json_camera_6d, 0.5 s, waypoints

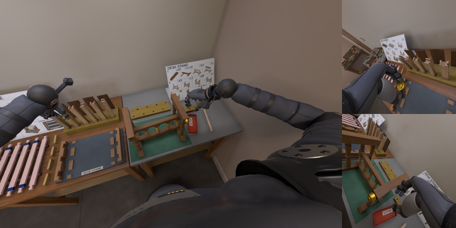R 113 -35 658, -4 57 82, -74 -57 36, 26, tips 15 26 125, 24 68 125, 6 68 125, -10 40 66, -22 39 60. L -517 8 598, -2 57 82, 94 30 -18, 19, tips 14 -26 124, 23 -60 125, 6 -61 125, -10 -42 56, -22 -42 51. Base. Head -18 55. Camera 809, 0 -57 -82
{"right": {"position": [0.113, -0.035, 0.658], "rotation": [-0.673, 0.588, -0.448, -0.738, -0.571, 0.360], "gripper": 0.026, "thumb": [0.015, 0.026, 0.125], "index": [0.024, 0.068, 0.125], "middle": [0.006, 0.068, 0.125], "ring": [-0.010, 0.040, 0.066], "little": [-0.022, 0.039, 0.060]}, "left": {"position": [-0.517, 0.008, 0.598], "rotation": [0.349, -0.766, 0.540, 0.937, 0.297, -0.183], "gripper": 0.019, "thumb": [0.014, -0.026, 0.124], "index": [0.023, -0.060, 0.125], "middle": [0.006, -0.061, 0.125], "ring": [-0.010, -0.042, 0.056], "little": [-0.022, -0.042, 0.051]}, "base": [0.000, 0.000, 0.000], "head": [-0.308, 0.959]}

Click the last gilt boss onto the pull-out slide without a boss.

{"right": {"position": [0.162, -0.042, 0.720], "rotation": [-0.972, 0.173, -0.157, -0.232, -0.807, 0.543], "gripper": 0.027, "thumb": [0.015, 0.026, 0.124], "index": [0.024, 0.067, 0.126], "middle": [0.006, 0.068, 0.125], "ring": [-0.010, 0.040, 0.066], "little": [-0.021, 0.039, 0.060]}, "left": {"position": [-0.518, 0.008, 0.598], "rotation": [0.349, -0.766, 0.540, 0.937, 0.297, -0.183], "gripper": 0.004, "thumb": [0.017, -0.042, 0.120], "index": [0.022, -0.051, 0.122], "middle": [0.006, -0.054, 0.122], "ring": [-0.010, -0.042, 0.057], "little": [-0.021, -0.041, 0.051]}, "base": [0.000, 0.000, 0.000], "head": [-0.306, 0.960]}
